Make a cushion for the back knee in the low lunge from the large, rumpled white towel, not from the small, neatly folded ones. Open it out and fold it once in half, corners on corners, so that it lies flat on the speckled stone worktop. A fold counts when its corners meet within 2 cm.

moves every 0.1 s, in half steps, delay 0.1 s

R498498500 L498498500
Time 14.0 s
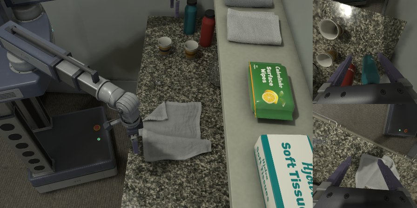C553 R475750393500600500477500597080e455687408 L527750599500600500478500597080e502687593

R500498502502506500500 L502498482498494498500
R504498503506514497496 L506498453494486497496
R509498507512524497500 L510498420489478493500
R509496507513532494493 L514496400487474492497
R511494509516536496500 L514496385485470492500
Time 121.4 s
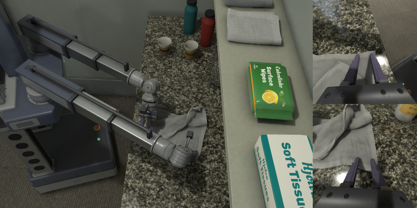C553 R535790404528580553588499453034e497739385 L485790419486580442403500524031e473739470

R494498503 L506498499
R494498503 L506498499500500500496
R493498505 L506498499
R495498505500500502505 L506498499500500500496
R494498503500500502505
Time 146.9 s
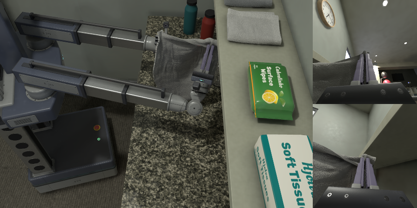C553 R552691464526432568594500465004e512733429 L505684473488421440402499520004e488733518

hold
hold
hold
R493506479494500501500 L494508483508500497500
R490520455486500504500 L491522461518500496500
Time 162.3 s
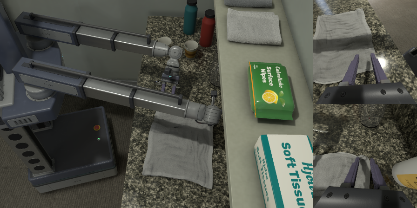C553 R563780450519574565596500471033e526733418 L509778458478571433405500531035e498733508

R498496500500500500500
hold
hold
R492490481504502500500 L494494487498500500497
R486484455508502497500 L490488469494498501500
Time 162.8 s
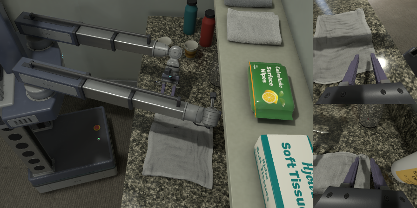C553 R562779449520573565596500471033e526733417 L509778458478571433405500531035e498733507

R479478426512504497500 L485484447492498501500
R477476412512504497497 L482482438490496501500
R472476401512506497500 L479482426490496503500
R471478395511506495500 L476482422490496503500
R468480391510506497500 L474484417492498503500
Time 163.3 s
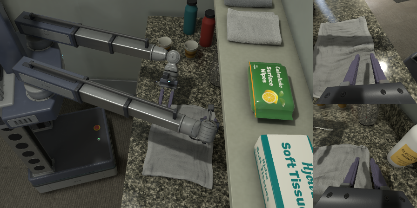C553 R558775430524566571595500467030e519733395 L505775444479566428404500529032e495733497

R468482391508506497500 L474486417494496501500
R468488389504506500500 L473490413496496500500
R468492391502506498500 L473492411498496500497
R468494391500506500500 L473496409498496500500
R466498387498508500500 L470498405500496500500
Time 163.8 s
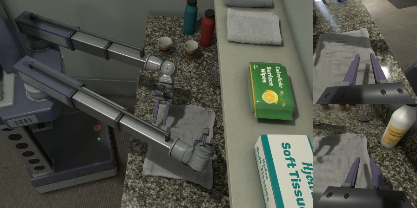C553 R550773404529563572593500463030e510733371 L499773423480563425403500526032e489733480

R466502387 L468500405502496500500
R464504390494506503500 L468504405504496498500
R467508393494506503500 L470506405506496497500
R468510401492506503500 L471508409506496497500
R471510413490506503500 L472508419506496499500
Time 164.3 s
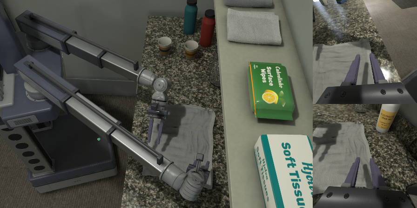C553 R543774378532565569591500458030e503733350 L492775400483566426403500523029e482733459

R475510425491504505500 L475508429506496499500
R480510438493504505500 L481506442506498499500
R484508450492502503500 L484506454506498497500
R490504471 L488502471
R495500489
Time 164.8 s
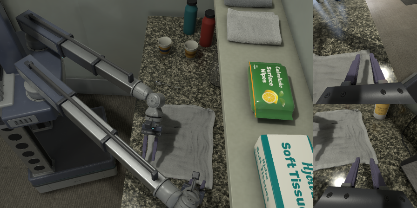C553 R538778361532570564589500455030e499733340 L487777385485570430402500521029e477733445

hold
hold
hold
R492494503502504500500 L502494520497504492500
R486492504502508500500 L507492537494510485500
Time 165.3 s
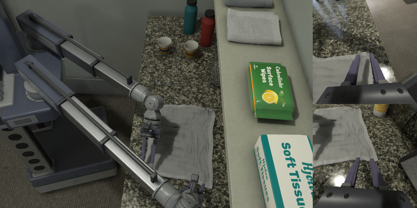C553 R537778361532570563589500455030e499733340 L487777385486570430402502521029e477733446

R479492507502514500500 L511490559491514475500
R475492507502516500500 L512488567490516469503
R471492508502518498500 L513490573491516463500
R469492508502518498503 L513490573491516461500
R467492510502520498500 L513492571495516458500
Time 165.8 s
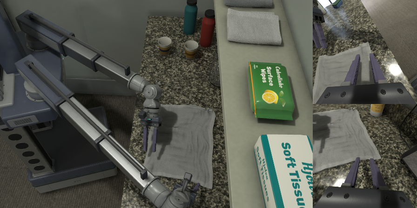C553 R531777362541569560583500444030e488733343 L490776400494567426409528532031e473733462

R469494512502520500500 L512492567497514460500
R467494512500522500500 L512494565499514458500
R467496510500522500500 L512494565501514458500
R467496510500522498500 L510496561503514457500
R467496512500522500500 L511496559505512459500
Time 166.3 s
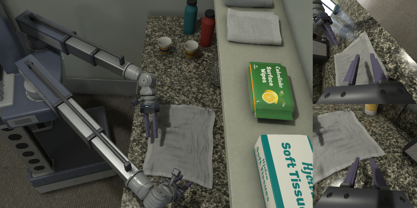C553 R524777364551569552572500430033e475733351 L493775415508566425428556541032e467733476

R467496514500522500500 L511498557507512459500
R467496514500522500500 L511498555509512459500
R467496512500522500500 L509498553509512459500
R467496512500522500500 L510498551511512458500
R467496514500522500500 L508498549513512460500
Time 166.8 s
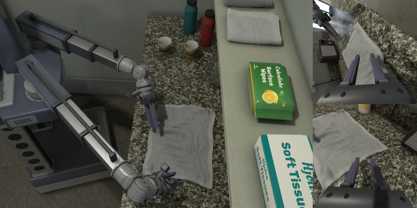C553 R516777367559569542558500418033e463733360 L496775427523566428455573552032e460733486

R467498514500524500500 L508500547515512462500
R467498514498524500500 L508502547517512462500
R467500514498524502500 L508502545520510463500
R466500516498524502500 L507504543524510465500
R466500518498526502500 L507504541524510467500
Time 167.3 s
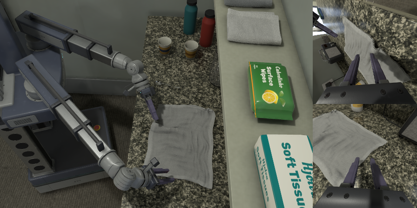C553 R509777370566569530541500409033e451733371 L498775438537567435483573566032e453733492

R466500518498526502500 L507504541528512466500
R466502518499526504500 L507504541528510468500
R466504518499526504500 L507506539531510470500
R466504518499526504500 L507506537533510472500
R466504518499528504500 L507508537535512474500
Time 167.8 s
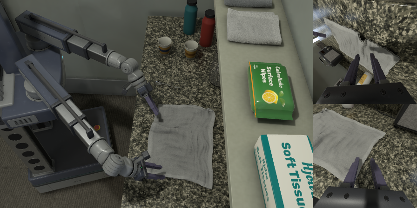C553 R501778374569571514521500402033e441733384 L499777447549569448507557582032e447733494

R466504518499528504500 L507508537535510476500
R464504519499528506500 L509508537536510479500
R464504521499528506500 L506508535538512481500
R464504521501530506500 L506510534538512483500
R464506521500528504500 L506510532538512485500
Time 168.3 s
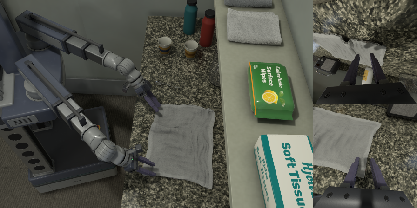C553 R492780378567574498497500400033e434733398 L501779455557574464523527593032e444733492

R468504518500526504500 L506508530535510488500
R472504516500522504500 L505508526531510492500
R476502515500520504500 L503506522526508495500
R479502513500516504500 L502504518522508497500
L501502512
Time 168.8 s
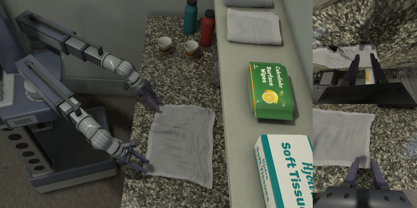C553 R486781381564576487479500402033e429733408 L502781460560577477532503595032e444733489

R495498505500504502500 L501500506506502499500
R500498502 L500498502
hold
hold
hold
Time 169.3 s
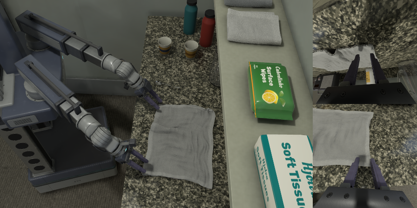C553 R485782381563576486478500403033e429733409 L502782461560577479533500594032e444733489

hold
L500498502
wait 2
R498508502501500508500 L502508502503500508500
R498518502502500516500 L502520502506500515500
R498526502505500524500 L502528502507500523500
R500528502505500526500 L500528502507500525500
R500524502505500524500 L500524502507500521500
R500520502504500520500 L500520502506500517500
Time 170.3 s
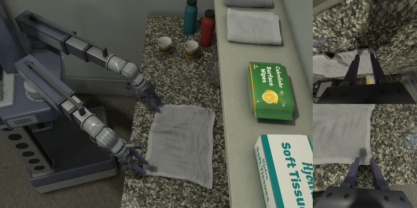C553 R485787381551585488478500403033e436733406 L503787461549586483533500594032e452733486

R498514502504500514500 L498514502506500513500
R498508502501500510500 L498510502503500512500
R498504502501500506500
R500502502500500504500 L500502502500500504500
hold
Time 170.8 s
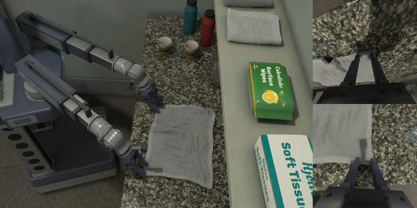C553 R485790381543590490478500403033e440733405 L503790461541590486533500594032e456733484

hold
hold
R500498502500500502500
R500500502
hold
hold
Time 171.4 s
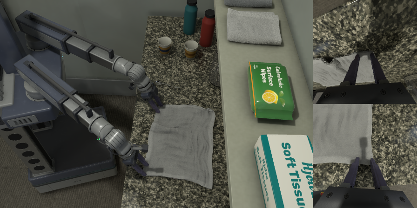C553 R485790381541591491478500403033e441733405 L503790461540590486533500594032e457733484

L500500502500500502500
hold
hold
L500500502500500502500
hold
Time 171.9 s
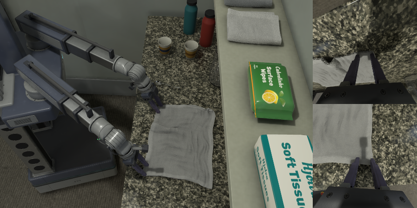C553 R485790381541591491478500403033e441733405 L503790461539591486533500594032e457733484

hold
hold
R500500502500500502497 L500498502500500500497
hold
hold
L500500502500500500497
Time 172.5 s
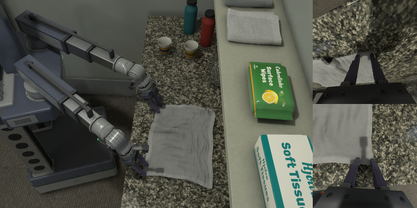C553 R485790382541591491478500403032e441733405 L503790461539591486533500594029e457733484

R500498504500500500497 L500500500500500500497
R500498502500500500497 L500500500500500500497
R500498502500500500497 L500500500500500500497
R500498502500500500497 L500498500500500500497
R500498502500500500497 L500498500500500500497
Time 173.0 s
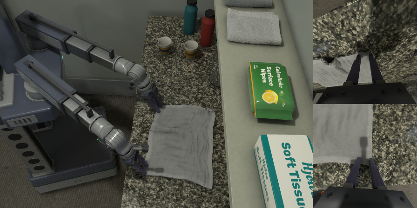C553 R485790382541591491478500403024e441733405 L502790461539591486533500594021e457733484

R500498502498500500497 L500500500500500500497
R500498502498500500497 L500500500500500500497
R500498502500500500497 L500500500500500500497
R500498502500500500497 L500498502500500500497
R500498502500500500497 L500500502500500500497
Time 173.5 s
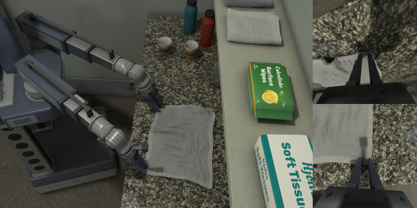C553 R485790382541591491478500403017e441733405 L502790461539591486533500594014e457733483

R500498502500500502497 L500500502500500500497
R500498500500500502497 L500500502500500500497
R500498500500500500497 L500500502500500500497
R500498500498500500497
R502498500498500500497 L500500500500500500497
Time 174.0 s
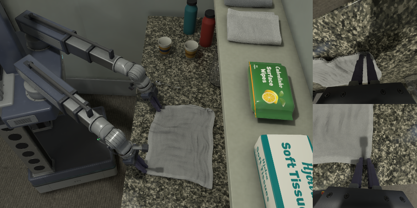C553 R485790382541591491478500403010e441733405 L502790461539591486533500594008e457733483

hold
R502498502500500500497
L500500502
R500498502
R502496502500500498500 L502496502500500498500
R504488500499500490500 L504490501497500492500
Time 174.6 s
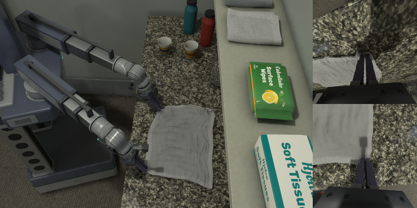C553 R485790382541591491478500402004e441733405 L502790461540591486533500594004e457733483

R508480499496500482507 L508482499494498483500
R512468499493500473500 L512470499491498475500
R518456500492500467500 L514460498488498469500
R524446497491498463500 L520450498488498465500
R532438494491498459500 L528440495487498461500
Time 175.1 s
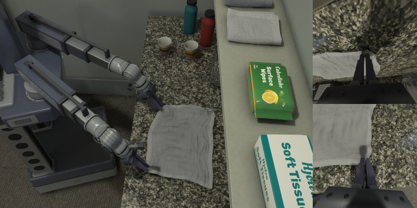C553 R488785382557581487478500402004e433733407 L505785460554582482532500595004e449733486

R541432493491498459500 L535434492487496459500
R553432491491498459500 L547432490487496459500
R571434487491498463500 L561436486489494463500
R585442484492496469500 L574444483490492469500
R595456482495494476500 L582456480493492477500
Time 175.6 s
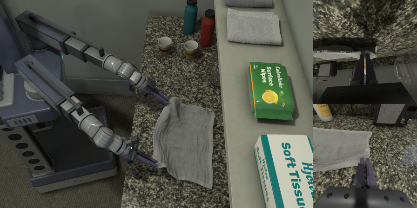C553 R500770379579559484480500402004e434733406 L515771457577559477528500596004e448733485

R597474482496494486500 L584474480496492486500
R597494482500496498500 L584496480500492498500
R595516482501496510500 L582516480501490510500
R591534483502496520500 L578534482504490520500
R583544486503494526500 L570544483505492526500
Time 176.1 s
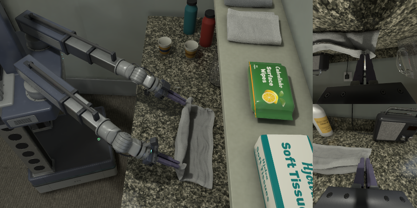C553 R523768374582556487484500401004e455733398 L535769452581556482522500598004e466733476

R575546487503496528500 L563546486505494528500
R563542488503496528500 L555542487503494526500
R551538490503498526500 L545538490503496526500
R539532493503498522500 L535532492503496522500
R530524496502498518500 L526524495504498518500
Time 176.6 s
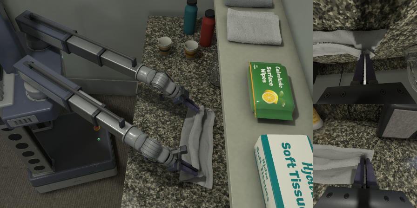C553 R539779371568572491487500401004e477733391 L549779448567573488517500599004e487733469

R518516498501498512500 L516516498503498512500
hold
R500500502500500502500
L498496500
hold
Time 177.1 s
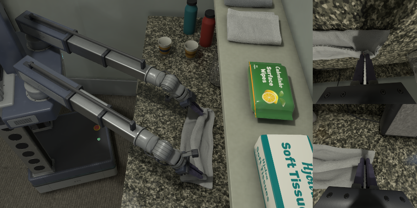C553 R542782370563577492488500401004e482733390 L552782448562578490516500599004e491733467

hold
hold
R494484501499500492500 L492486503497500494500
R488472501498498484500 L487476506496500486500
R476456503497498474500 L475462507495500478500
R466448504496500470500 L467454510497500472500
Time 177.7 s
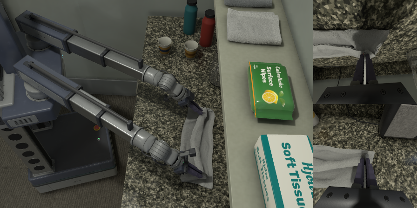C553 R540778370569572492488500401004e477733391 L550779448568573489516500599004e486733469

R450442506496500466500 L453448514496500470500
R437438510496500466500 L440446519496498470500
R425442511496500470500 L428450521495500472500
R419452514497500476500 L420460524495500478500
R415474516 L419478526
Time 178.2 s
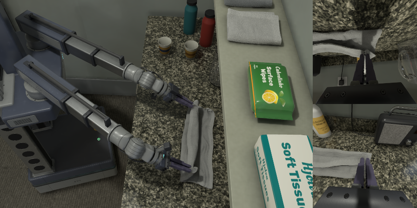C553 R525766372585552490488500401004e454733395 L536768452582556487516500599004e464733475

R416496520498500498500 L417496526500500500500
R416520520501500512500 L422518524501500510500
R422536522503500522500 L428532523502500518500
R432546518503500526500 L440540519503498524500
R446546517503500528500 L452540516505498526500
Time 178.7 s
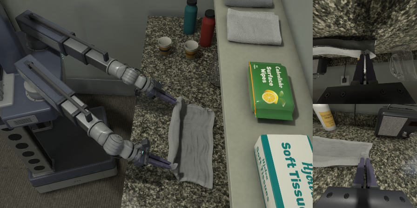C553 R507771376580559490488500401004e439733400 L518772457577562487516500599004e449733480

R459542513503500526500 L465538510505500524500
R477532507503500522500 L481530506502500520500
R500510502499500508500 L500512502501500508500
R526488495497500494500 L522492497500500496500
R547472492498500484500 L541480493499500490500
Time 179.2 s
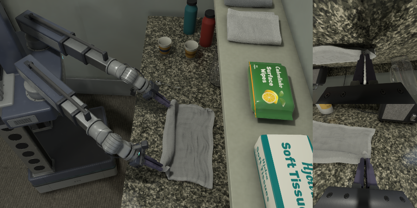C553 R503776377572568491488500401004e440733401 L515777458570570489516500599004e451733480

R561466486498500480500 L555478489497500488500
R572468483498500482500 L567480484497500488500
R576474483498500486500 L574484483
R576494483500500498500 L574498483500500500500
R573516485501498510500 L572512483501500508500
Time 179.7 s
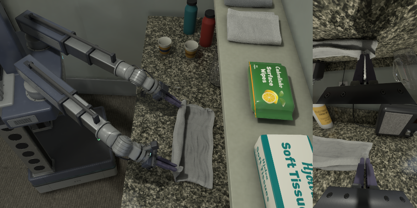C553 R519771373579560490488500401004e451733397 L530774454575566488516500599004e463733476

R563532486502500520500 L563524486502500516500
R551540490503500526500 L553528489502500520500
R535538494501500526500 L537528493502500520500
R524534497501500524500 L526524497502500518500
R514526500502500520500 L516520500504500516500
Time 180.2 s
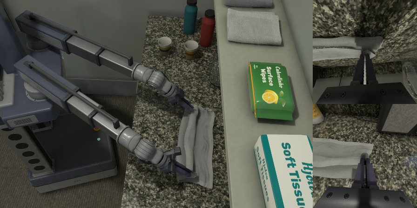C553 R531780371567574492488500401004e469733392 L542781451564576489516501599004e480733472

R508518499502500516500 L510514501503500512500
R504510501 L504508500501500508500
R500502502
L498498502
R498496502500500500500
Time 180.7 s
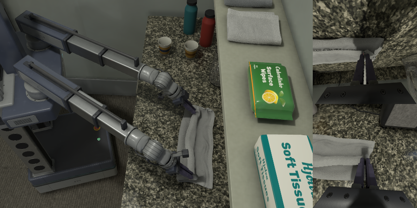C553 R532783371561579492488500401004e474733391 L543783451560579490516500599004e484733471

hold
R500498500 L500498502
R500498498500500502500 L501500506500500502500
R500500496500500504500
R502500498 L502500504500500504500
R502500500500500502532 L502500502500500502532
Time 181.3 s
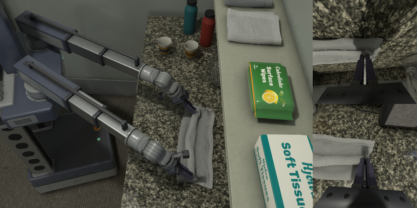C553 R532784370560580493488500401004e475733390 L543784452559580490516500599004e485733471

R502498504500500502500 L502500500500500502500
R500500504 L500500498500500502500
R503498506
L502498498
L502498500
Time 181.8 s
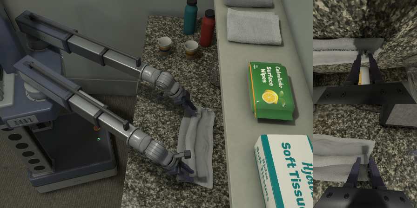C553 R533784370559581493488500401034e476733390 L544784451558581490516500599031e486733471

R500496500
hold
R500494500 L498494502500500498500
R498490502500500496500 L498490502499500494500
R492484503499500490500 L492484503499500490500
R482476504498500486500 L484478504498500486500
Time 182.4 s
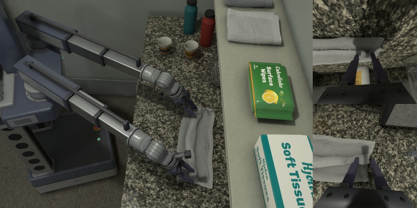C553 R533783370560580493488500401036e475733390 L544784451559580490516500599036e485733471

R472474505498500484500 L472476505496500484500
R463478507497500488500 L463478507497500488500
R466484506499500492500 L466486506499500492500
R480490504500500496500 L480492504
hold
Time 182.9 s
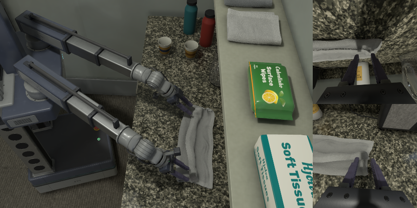C553 R527779371567573492488500401036e465733393 L538780452566574489516500599036e475733473

hold
hold
hold
R497500504500504502497 L500500504500506502497
R497506506501506506500 L503504506501514506500
